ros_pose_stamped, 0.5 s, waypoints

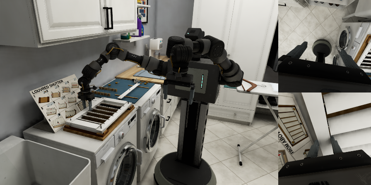R 482 -644 70, 0 0 -100, -11 99 0, 39. L 605 60 335, 0 0 -100, 0 -100 0, 110. Base. Camera 1416 300 692, -82 -45 -37, -48 88 0
right_pose: {position: {x: 0.4817, y: -0.6440, z: 0.0699}, orientation: {x: -0.057, y: 0.998, z: 0.000, w: 0.001}}
right_gripper: {position: 0.0389}
left_pose: {position: {x: 0.6053, y: 0.0602, z: 0.3350}, orientation: {x: 1.000, y: 0.000, z: 0.000, w: 0.000}}
left_gripper: {position: 0.1100}
base: {forward: 0.0000, left: 0.0000, turn_left: 0.000}

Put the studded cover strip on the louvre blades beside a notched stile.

right_pose: {position: {x: 0.4818, y: -0.6447, z: 0.0699}, orientation: {x: -0.056, y: 0.998, z: 0.000, w: -0.001}}
right_gripper: {position: 0.0539}
left_pose: {position: {x: 0.6051, y: 0.0595, z: 0.3352}, orientation: {x: 1.000, y: 0.000, z: 0.000, w: 0.000}}
base: {forward: -0.0001, left: 0.0000, turn_left: 0.000}
